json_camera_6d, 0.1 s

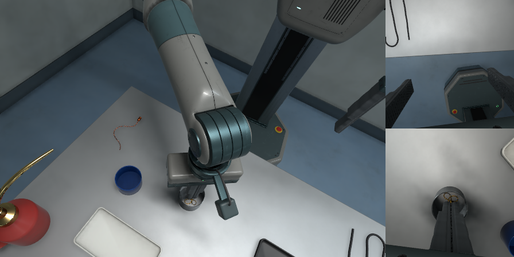R -1 146 536, -15 53 84, -98 2 -19, 0. L 354 22 450, -14 53 84, -90 -42 11, 128. Camera 568, 14 -53 -83
{"right": {"position": [-0.001, 0.146, 0.536], "rotation": [0.119, 0.849, -0.515, -0.982, 0.024, -0.187], "gripper": 0.000}, "left": {"position": [0.354, 0.022, 0.450], "rotation": [-0.412, 0.736, -0.538, -0.900, -0.420, 0.114], "gripper": 0.128}}

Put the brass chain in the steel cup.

{"right": {"position": [-0.001, 0.147, 0.536], "rotation": [0.119, 0.849, -0.514, -0.982, 0.025, -0.187], "gripper": 0.014}, "left": {"position": [0.354, 0.023, 0.450], "rotation": [-0.411, 0.735, -0.538, -0.900, -0.420, 0.114], "gripper": 0.128}}
